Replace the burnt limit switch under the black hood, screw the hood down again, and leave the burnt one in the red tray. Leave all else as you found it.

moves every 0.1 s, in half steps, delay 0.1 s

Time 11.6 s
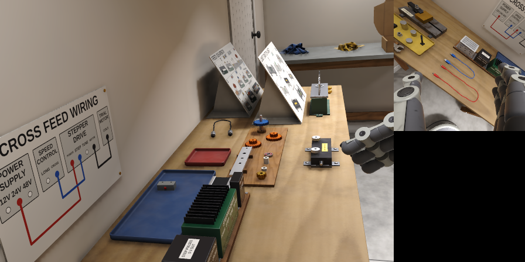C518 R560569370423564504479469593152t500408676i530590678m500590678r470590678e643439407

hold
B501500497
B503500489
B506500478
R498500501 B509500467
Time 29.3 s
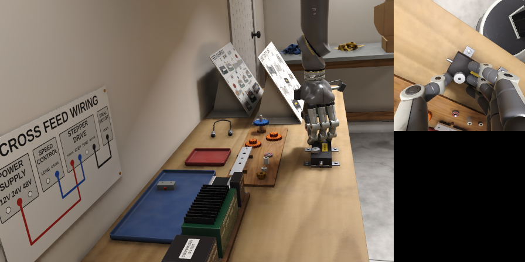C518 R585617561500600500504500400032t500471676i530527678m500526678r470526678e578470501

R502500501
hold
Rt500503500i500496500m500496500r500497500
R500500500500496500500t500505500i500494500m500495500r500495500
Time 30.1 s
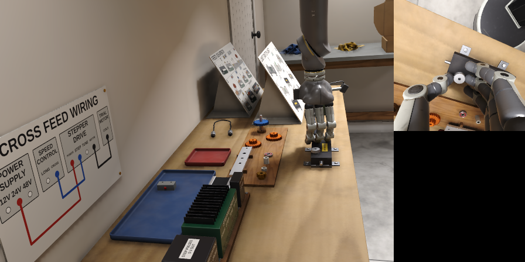C518 R584617561500600500505500400023t500476676i530519678m500522679r470520678e578470502

R500500500500470500500t500504498i500498499m500496498r500499499
R500500500500454500500t500508496i500497498m500493497r500497498
R500500500500436500500t500510496i500496498m500492497r500496498
R500498500500416500500t500510497i500496499r500496499
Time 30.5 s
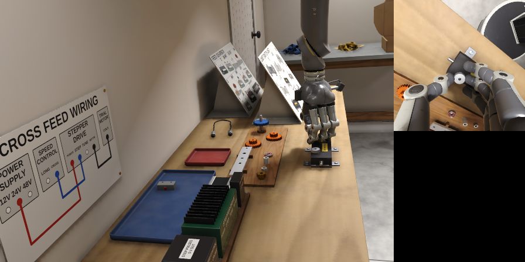C518 R584617561500600500539500408021t500478675i530516677m500522678r470517676e582468504

R502498499500400500500m500492498
R502498499500394500500
R502498499499392502500i500499500m500491498e550482530
R502498499499392502500t500510497i500499500r500499500
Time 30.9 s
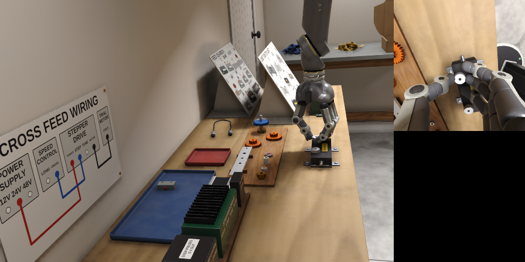C518 R584617561500600500593500464020t500479675i530513676m500522678r470514676e591464510

R502500501500394500500m500490497
R502500501500394500500
R502498501500394500500m500490497
R504498501500394500500i500499500m500489497r500499500e547492525
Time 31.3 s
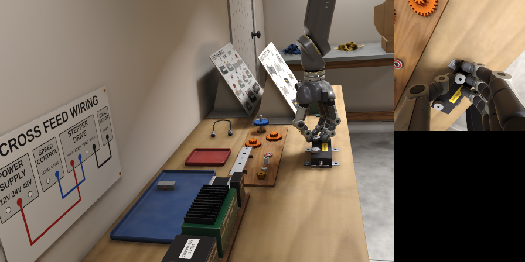C518 R584617561500600500590500544020t500479675i530513676m500522679r470514676e599462515

R502500501500394500500
R501500502499392502500
R501498502499392502500
R501498502500394500500
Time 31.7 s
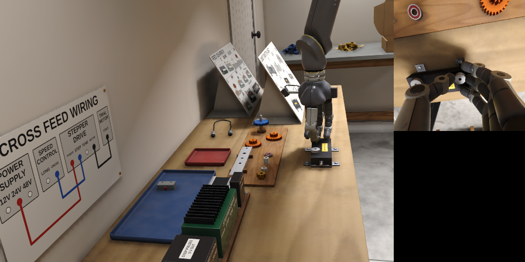C518 R585617560500600500528500596020t500479675i530512676m500522679r470513676e608461520

R501500504500394500500
R499500504500392500500
R499500504500392500500
R499500502500394500500
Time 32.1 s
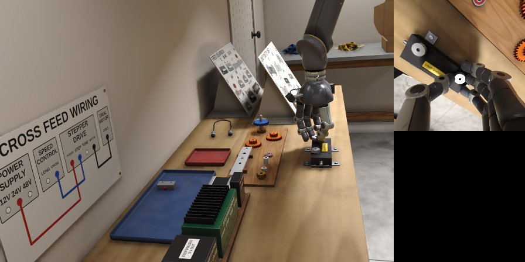C518 R585617561500600501449500586020t500479676i530512676m500522679r470513676e616461524

R498500501498394499500
R498500501498394499500
R498500501500394500500
R498500501500392500500
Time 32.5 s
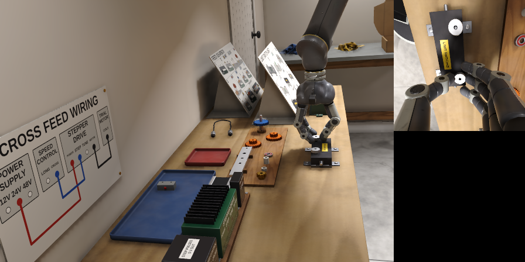C518 R585617561500600500402500521020t500479676i530512676m500522679r470513676e623463528

R498500501500392500500
R498500499500394500500e542516520
R498500499500394500500
R498500499498392499500
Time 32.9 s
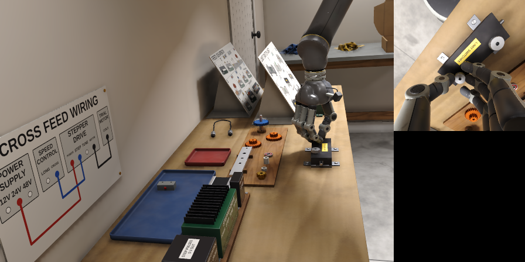C518 R585617561500600501418500442020t500479676i530512676m500522679r470513676e632466532

R498500499498392499500
R499500498500396500500
R499500498500398500500
R499500498500398500500
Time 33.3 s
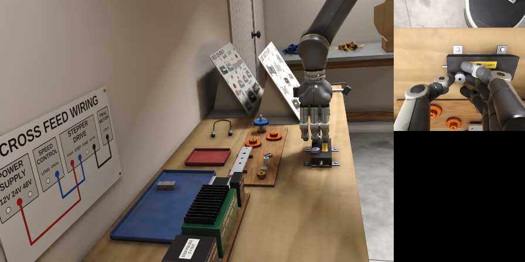C518 R585617561500600500486500401020t500479676i530512676m500522679r470513676e639469536

R501500498500398500500
R501500496500396500500e548530522
R501500496500396500500e574556533
R502500499500426500500e561548525
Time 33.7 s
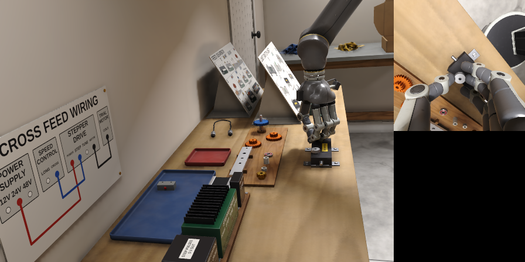C518 R584617561500600500561500421020t500479676i530512676m500522679r470513676e650476541

R502500499500470500500
hold
hold
R502500499500504500500i500499500
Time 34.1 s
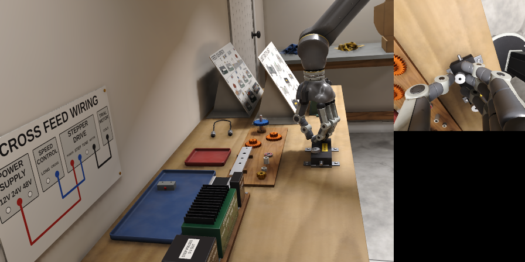C518 R584617561500600500571500430020t500479676i530512676m500522679r470513676e653479542

R501500498500506500500t500504499m500495499
R502500499500514500500t500499500i500501500m500501500
R502500499500528500500t500498500i500503500m500502500r500502500
R502500499500554500500t500497500i500504500m500503500r500504500
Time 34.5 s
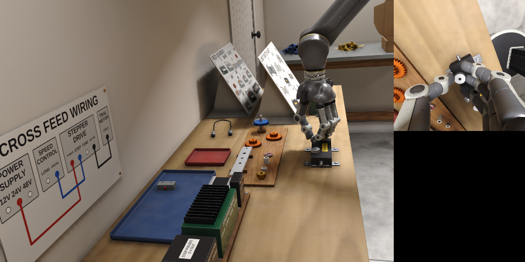C518 R585617561500600500562500422023t500477676i530512676m500523679r470513676e652478542

R500500500500580500500t500497500i500505500m500504500r500505500
R500500500500596500500t500494500i500510501m500504500r500509501e457470484
R500500500500604500500i500510501m500502499r500509501e428450469
R498498499500604500500t500498499i500508501r500507501
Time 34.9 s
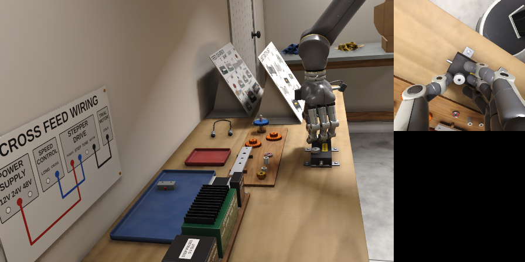C518 R585617561500600500497500400032t500471676i530522677m500527679r470522677e643472538

R498498499500604500500r500504501
R502500501500604500500t500501500i500502501
R501500502500606500500r500502501
R498500499500606500500m500499500
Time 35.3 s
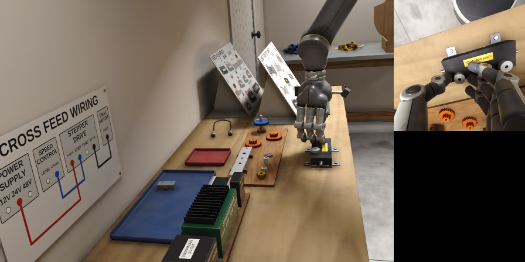C518 R585617561500600500426500433032t500471676i530526678m500527678r470526678e636467534

R500498500500606500500i500501500
R502498501500606500500
R501500498500606500500
R498500499500608500500
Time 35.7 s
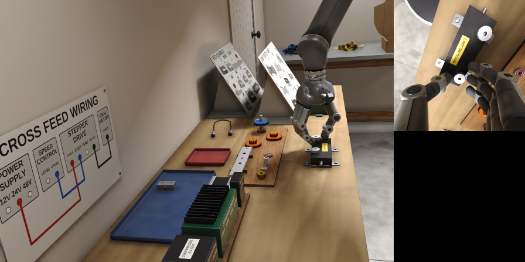C518 R585617561500600500400500509031t500472676i530527678m500526678r470526678e628464530

R500500500500608500500
R500500500500606500500
R500500500500606500500
R500500500500606500500
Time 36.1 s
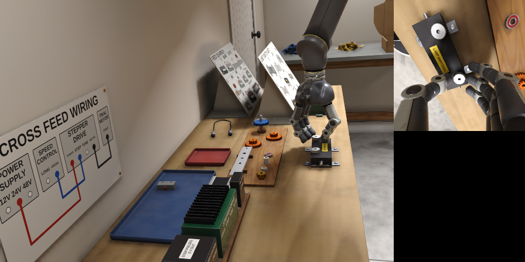C518 R585617561500600500439500579031t500472676i530527678m500526678r470527678e619462526

R501500498500606500500
R500500500500606500500
R500500500500606500500
R500500500500606500500e469498483
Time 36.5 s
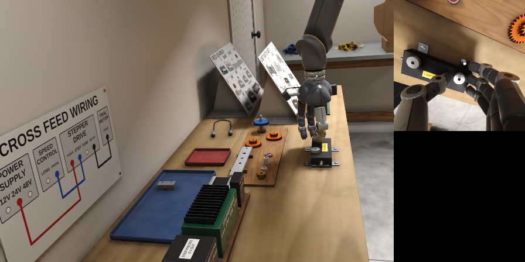C518 R585617561500600500517500599031t500472676i530527678m500526678r470527678e611461522

R500500500500606500500
R500500500500606500500
R500500500500606500500
R501500498501608498500
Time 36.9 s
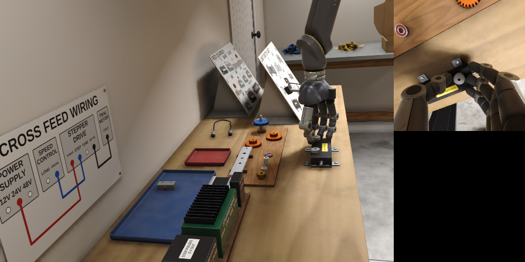C518 R585617561500600500584501554031t500472676i530527678m500526678r470527678e604461518

R501500498501606498500
R500500500500606500500e466504480
R500500500500606500500
R500500500501606498500
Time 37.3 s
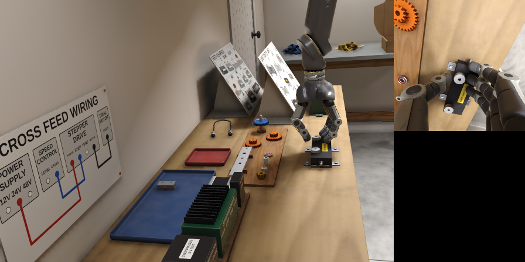C518 R585617561500600499597500475031t500472676i530527678m500526678r470527678e596463513

R498500499501606498500
R498500499500606500500e463510475
R502500501500606500500
R504500501501606498500
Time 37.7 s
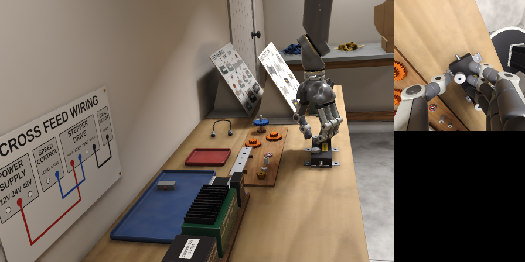C518 R585617561500600499547500412031t500472676i530527678m500526678r470527678e586466507

R498500499501600498500e458518472
R498500499500564500500
R502500501500524500500
hold
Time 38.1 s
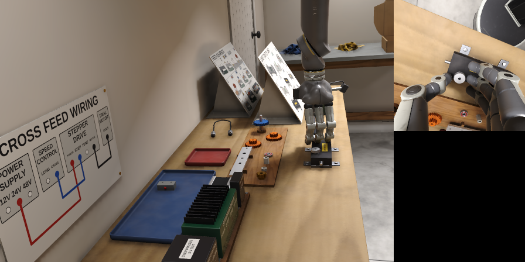C518 R585617561500600500499500400031t500472676i530527678m500526678r470527678e581468503

hold
hold
hold
R500500500500496500500t500505500i500495500m500495500r500495500
